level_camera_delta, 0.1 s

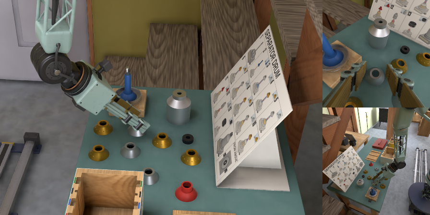R -43 924 1188, 61 73 30, 44 0 -90, 56. Camera 971, 2 60 80, 100 -3 0

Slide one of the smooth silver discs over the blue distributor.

R500500500500500500460
